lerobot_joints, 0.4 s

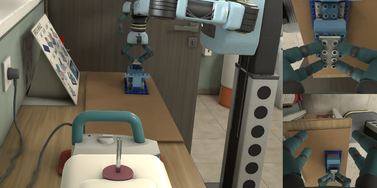R joints 114 73 -102 122 -79 95 52, 392 -282 197, 0 0 -100, -100 5 0, 76, tips 19 -46 131, 19 46 131, -19 46 131, -19 -45 131. L joints 97 8 -100 97 -85 80 85, 387 -51 103, 0 0 -100, 100 -5 0, 20, tips 19 18 108, 19 -18 109, -19 -18 109, -19 18 108. Torso joints 658. Base. Camera 583 1559 506, -13 -94 -31, -99 12 6
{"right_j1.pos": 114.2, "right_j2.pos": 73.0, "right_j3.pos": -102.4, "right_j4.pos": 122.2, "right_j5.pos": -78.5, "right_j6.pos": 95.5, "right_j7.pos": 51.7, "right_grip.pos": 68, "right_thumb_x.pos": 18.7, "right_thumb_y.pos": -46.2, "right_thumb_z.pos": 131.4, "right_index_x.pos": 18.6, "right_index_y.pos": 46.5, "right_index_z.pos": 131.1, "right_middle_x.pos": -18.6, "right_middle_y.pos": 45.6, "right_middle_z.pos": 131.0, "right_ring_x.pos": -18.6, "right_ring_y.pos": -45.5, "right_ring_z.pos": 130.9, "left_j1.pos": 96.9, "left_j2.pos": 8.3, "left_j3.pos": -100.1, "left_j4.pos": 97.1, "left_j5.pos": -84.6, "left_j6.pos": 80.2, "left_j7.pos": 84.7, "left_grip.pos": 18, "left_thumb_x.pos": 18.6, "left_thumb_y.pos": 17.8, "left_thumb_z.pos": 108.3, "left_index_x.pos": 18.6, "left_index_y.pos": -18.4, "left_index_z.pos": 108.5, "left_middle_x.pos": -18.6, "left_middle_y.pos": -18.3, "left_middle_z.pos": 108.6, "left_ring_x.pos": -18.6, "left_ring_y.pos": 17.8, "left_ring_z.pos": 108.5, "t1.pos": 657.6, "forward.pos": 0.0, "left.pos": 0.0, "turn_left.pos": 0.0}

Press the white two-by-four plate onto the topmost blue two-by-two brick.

{"right_j1.pos": 114.2, "right_j2.pos": 72.9, "right_j3.pos": -102.4, "right_j4.pos": 122.1, "right_j5.pos": -78.5, "right_j6.pos": 95.5, "right_j7.pos": 51.7, "right_grip.pos": 68, "right_thumb_x.pos": 18.7, "right_thumb_y.pos": -46.6, "right_thumb_z.pos": 131.4, "right_index_x.pos": 18.6, "right_index_y.pos": 46.6, "right_index_z.pos": 131.2, "right_middle_x.pos": -18.6, "right_middle_y.pos": 45.6, "right_middle_z.pos": 131.1, "right_ring_x.pos": -18.6, "right_ring_y.pos": -45.3, "right_ring_z.pos": 131.0, "left_j1.pos": 96.4, "left_j2.pos": 8.2, "left_j3.pos": -100.6, "left_j4.pos": 97.1, "left_j5.pos": -85.1, "left_j6.pos": 79.6, "left_j7.pos": 84.8, "left_grip.pos": 5, "left_thumb_x.pos": 18.6, "left_thumb_y.pos": 14.4, "left_thumb_z.pos": 106.5, "left_index_x.pos": 18.6, "left_index_y.pos": -12.8, "left_index_z.pos": 105.3, "left_middle_x.pos": -18.6, "left_middle_y.pos": -12.2, "left_middle_z.pos": 105.4, "left_ring_x.pos": -18.6, "left_ring_y.pos": 11.9, "left_ring_z.pos": 105.4, "t1.pos": 657.6, "forward.pos": 0.1, "left.pos": -0.1, "turn_left.pos": 0.0}
